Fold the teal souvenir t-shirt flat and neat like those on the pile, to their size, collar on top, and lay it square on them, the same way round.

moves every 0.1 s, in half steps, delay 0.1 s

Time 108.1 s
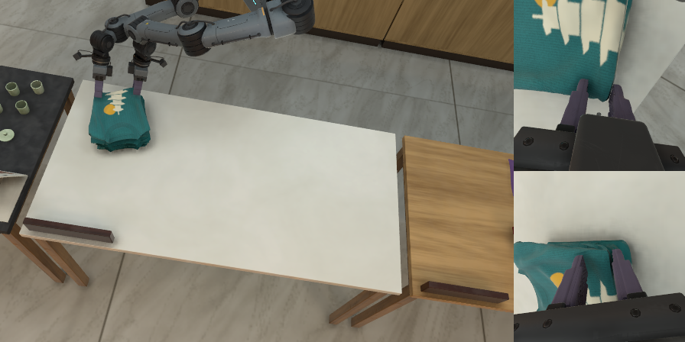C561 R382866531486585449483549586038e464804604 L418867539478593470480526595037e481765517

R495470513504500501506 L497468514504500503506
R499462506506500501500 L499462506506500501500
R500458502508500501504 L498458502508500501504
R500464498508500501500 L499464496506500499500
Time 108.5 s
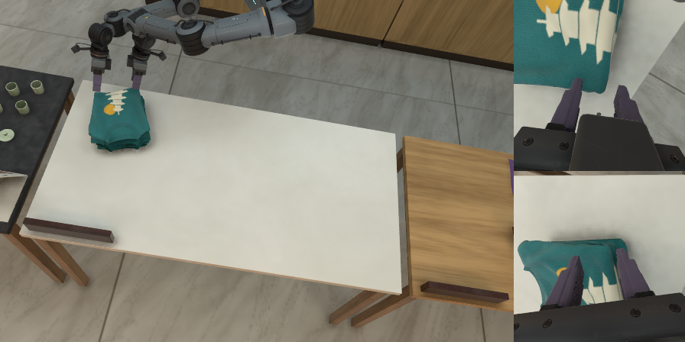C561 R381859534485586452482545587048e465805604 L418859542477594473480522595048e479761514

R501470494506500501508 L503472496504500499508
R501466492506498501500 L503468494506500499500
R502460488508498501507 L505458487506500499508
R503454482508500501500 L501454482506500499500
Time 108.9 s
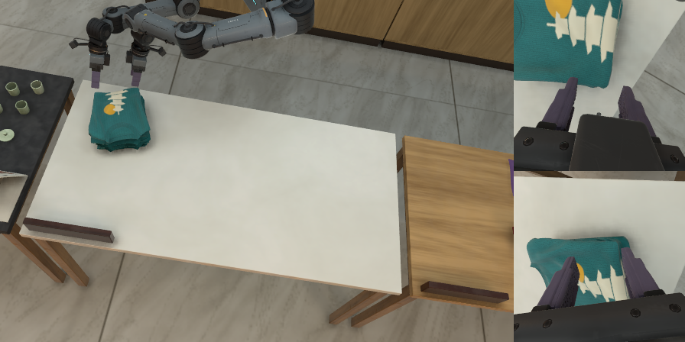C561 R382852533484588456481541589056e465804603 L418853541477595477480518596055e479757508

R504456480508500499508 L503458482506500499507
R504458478508500499500 L506458479507500497500
R505460474508500499507 L505458474505498497507
R505460472506500499500 L505460471505498497500e507468463
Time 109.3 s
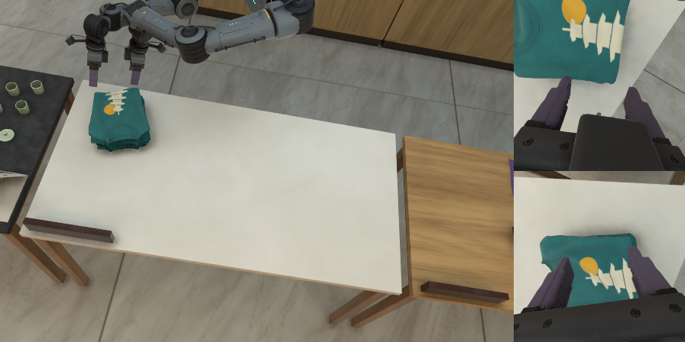C561 R383841528483591462481535592077e464801599 L419841536478596482480513597077e480752498

R507462471506498499506 L505462471507500497507e504460466
R508462469506498499500 L506462469e509460463
R505462471506500499507 L505462471504500499506e508464469
R505462471 L507464471505500497500e510458469
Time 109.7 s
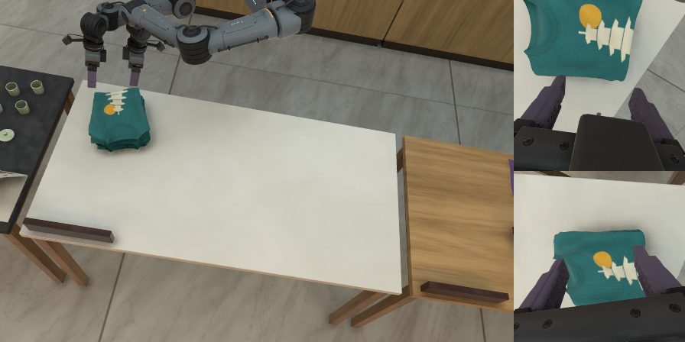C561 R384833521484593467481530593090e461797594 L421833529480597485480510597090e482744490

R505464471504500499503 L505466471505500497503e512458470
R507472475 L505472474504500499500e511470474
R503480482 L505480483e507482483
R501490492 L503490493
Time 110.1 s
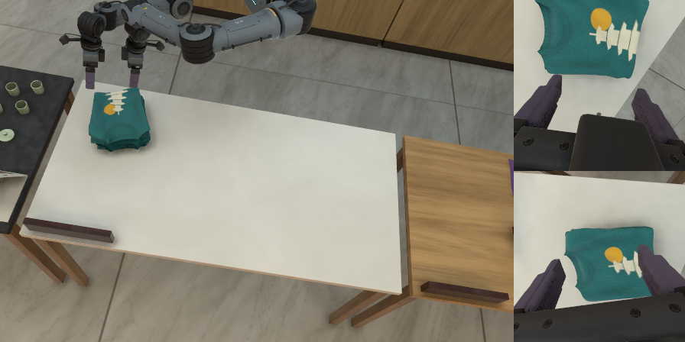C561 R385826516485594469481528594094e459793589 L422826523481597489480507598094e484736484

hold
L500502500
hold
B501501501
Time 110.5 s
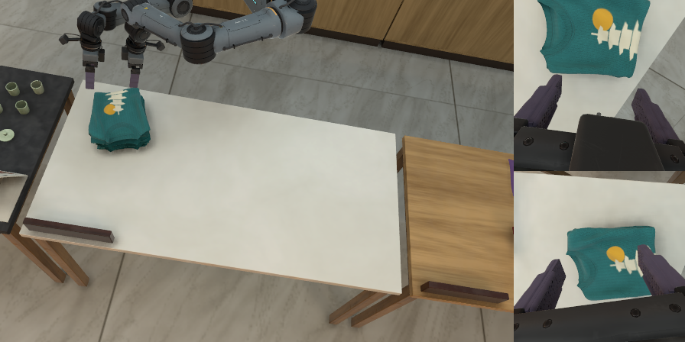C561 R385825515485594469481528594094e459791589 L422825523481598489480507598094e485735483

B505507507
B514518517
R501498492500498500500 B523530528
B529539537
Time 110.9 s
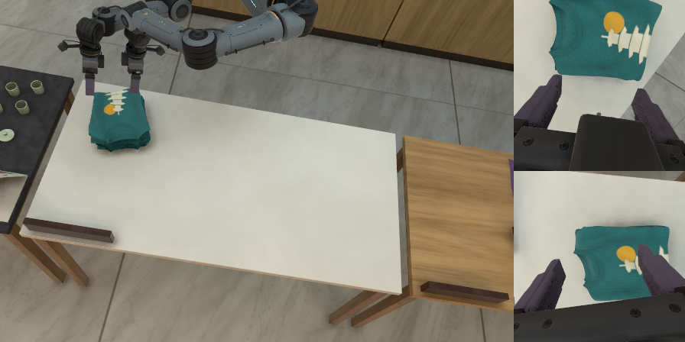C561 R387825504486594469478528593094e458792583 L423825513481598488477507597094e486735477

B532543542
B532543541
B530539537
B524531529
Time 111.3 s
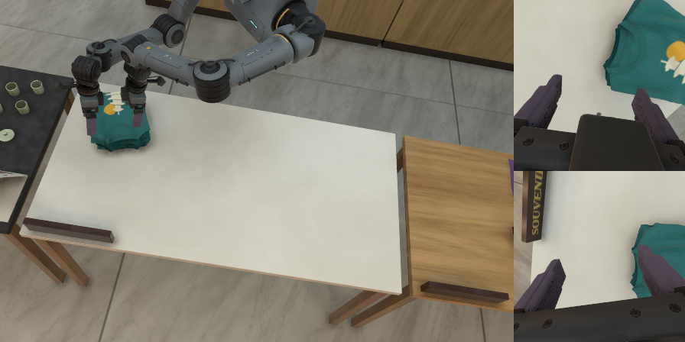C561 R394825461490594467466528590094e455791550 L429825475483597486465507593094e496735449

B515519519
hold
hold
hold
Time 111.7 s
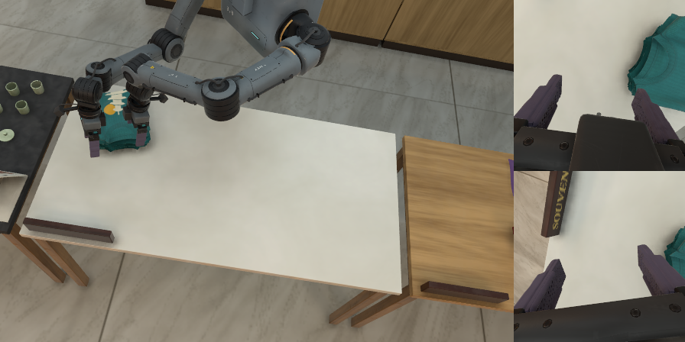C561 R399825445492594467461528588094e455791533 L433825461484598485461507592094e503735434

hold
hold
hold
R500500502 L500500502
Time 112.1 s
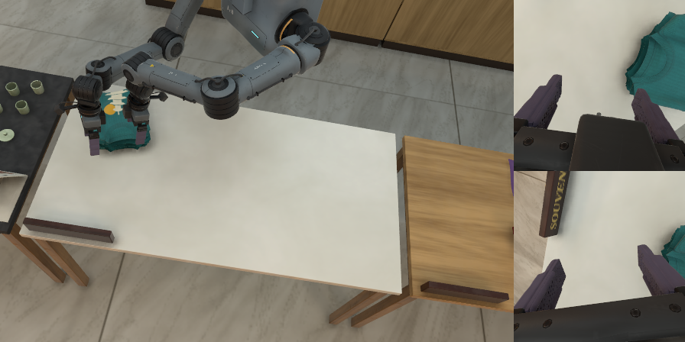C561 R398825447492594467462528588094e455791534 L433825462484598485461507592094e502735435

R494502509 L501502506
R488504518502502500495 L504504513500502500495
R480508531504502501500 L508506522
R472512542504504501490 L509508528502504498490
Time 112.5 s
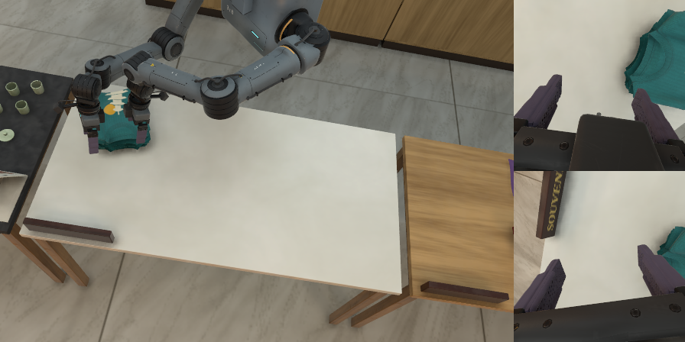C561 R397826449491594468462527589094e455792535 L433826464483597485461507592094e502736436

R466516553506504503500 L509512538
R463522558507504503494 L512514545502504498484
R460524562508506501500 L515518550502506498500
R460528562510508502493 L516522548504508499493
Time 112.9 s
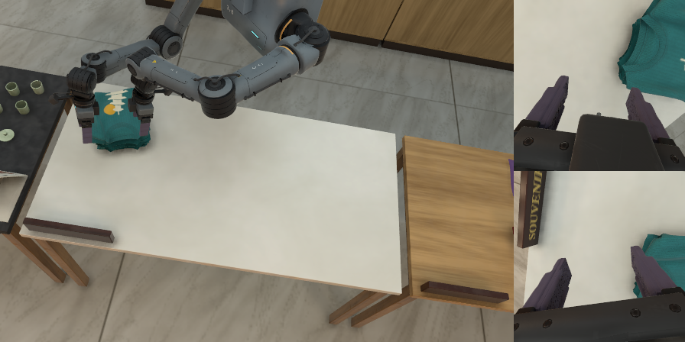C561 R389830461489595472465522591078e453795539 L436828472484598487464506593078e501738438

R463530558509508504500 L516524548504508499500
R468532553509506504494 L514526547502506498494
R471534547510506502500 L512530545502506498500
R474536542510508502493 L511532541504506499493e491518517
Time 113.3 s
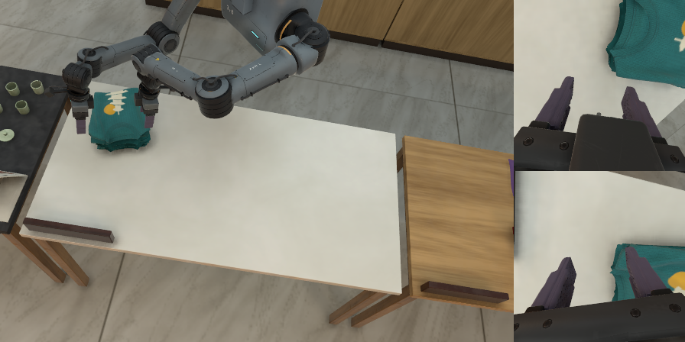C561 R381836473485597480469515594065e450797546 L439834483485598490469504595065e499742441

R477536534507508503500 L511534537504506499500e491516517
R480538531507506503494 L512536535502508498494
R483540527510506502500 L510536534502508498500
R486538522509508504493 L509538530504506499494
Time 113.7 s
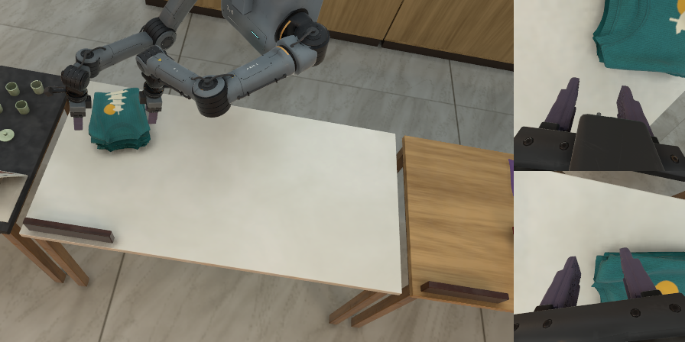C561 R376845481483598487474508596052e446798552 L441842491485599494475502597052e497746444

R489538516509508504500 L507542526504506499500
R493542517508506501500 L508544524502506498500
R494542513506504501500 L506546521502504498500
R494544509 L507548518
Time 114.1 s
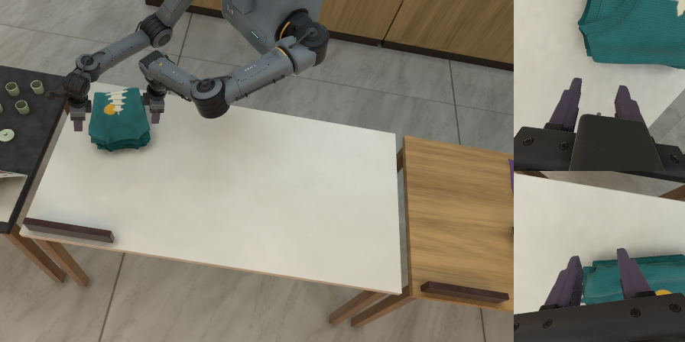C561 R374854485480598495479501598045e443797555 L443851497486599497479500598046e496752448

R497544504 L506548513500502500500
R497544504500500502500 L502550511e499524518
R500542502 L502548509e499522518
R500536502 L503544507e501524514
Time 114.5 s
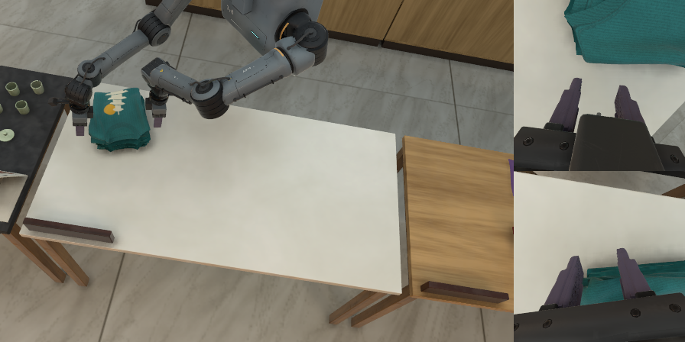C561 R373864486480598496480500598045e441796555 L444862500487599497480500598046e495759452

R500530500 L502538502e502522513
R500526500 L500532502
R498518500 L500522502
R500512500 L500514500
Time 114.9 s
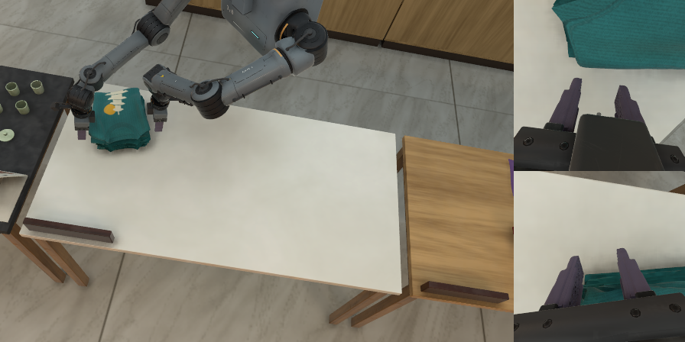C561 R373870486479598496480500598045e440795555 L444870501487599497480500598046e496764455

L500508500
hold
R500500500 L500500500
hold
hold
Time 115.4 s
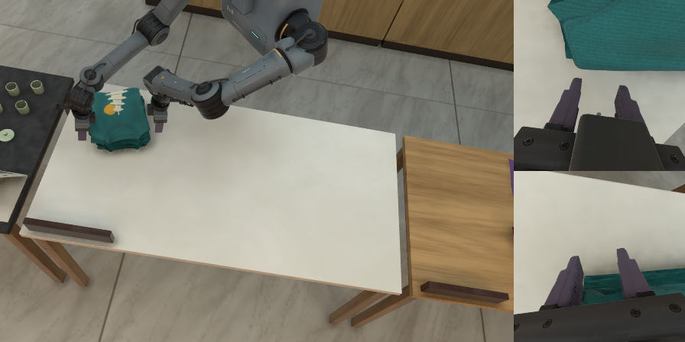C561 R373871486479598496480500598045e440795554 L444872501487599497480500598046e496765456

R504500501 L496500499
R506500501 L494500499
R510500502 L492500499
R512500502 L490500498
R511502504 L490500498
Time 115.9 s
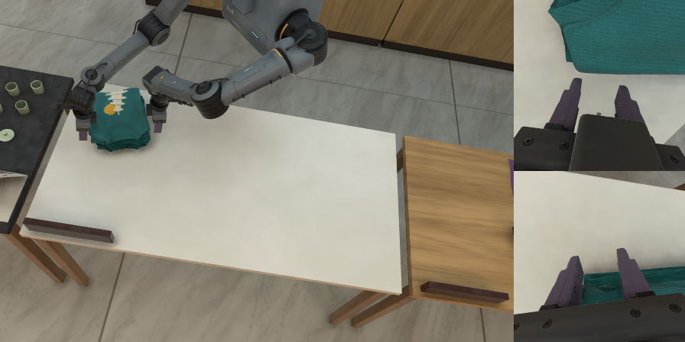C561 R374871486479598496480500598045e441796555 L443872501487599497480500598046e496765456

R509500504 L492500499
R510500502 L490500498
R512500502500500500497 L490500498
R512500502 L490500498
